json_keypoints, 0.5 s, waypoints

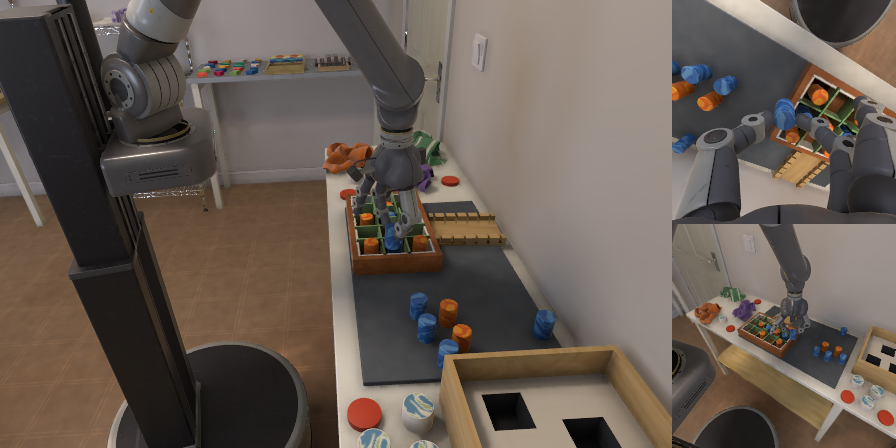R 491 -219 973, 0 0 -100, -19 98 0, 27, tips 0 -26 175, 30 98 175, 0 25 178, -30 103 173. Camera 198 -930 1453, 20 82 -53, 97 -26 -4
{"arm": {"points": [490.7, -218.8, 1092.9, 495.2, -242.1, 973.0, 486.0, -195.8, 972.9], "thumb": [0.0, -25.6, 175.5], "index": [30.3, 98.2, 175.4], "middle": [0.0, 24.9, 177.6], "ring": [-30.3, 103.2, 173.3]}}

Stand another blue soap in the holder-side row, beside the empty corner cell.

{"arm": {"points": [591.8, -45.5, 1092.5, 598.1, -60.6, 972.5, 586.4, -30.3, 972.5], "thumb": [0.0, -18.8, 173.2], "index": [30.3, 98.0, 175.5], "middle": [0.0, 14.1, 174.3], "ring": [-30.3, 108.7, 169.8]}}
